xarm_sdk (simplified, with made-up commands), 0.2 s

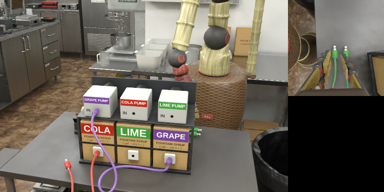R 394 -48 84, -1 31 -95, 100 4 0, 28. Base. Camera 1663 104 697, -89 -27 -38, -29 96 0
arm.set_servo_cartesian([394.4, -48.1, 84.0, 179.9, -17.9, 92.3])
arm.set_gripper_position(182)
base.move(0.0, 0.0, 0.0)

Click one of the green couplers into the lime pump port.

arm.set_servo_cartesian([391.6, -50.9, 59.9, 180.2, -18.4, 92.2])
base.move(-0.1, 0.1, 0.0)
